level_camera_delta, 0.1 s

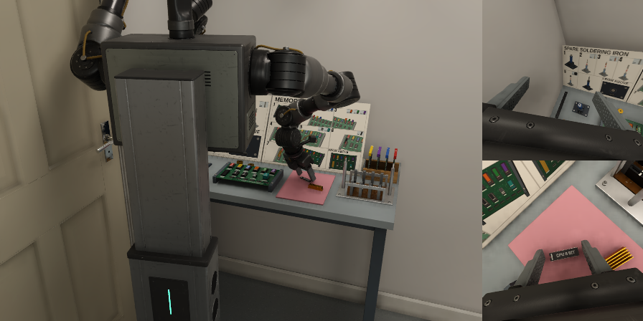R 249 719 1555, 40 87 30, 61 0 -79, 64. L -192 251 1650, -17 60 78, 90 41 -12, 110. Base. Camera 749, 0 39 92, 100 1 0

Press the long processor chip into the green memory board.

R500504500500500500500 L500500499500500500500 B500500500
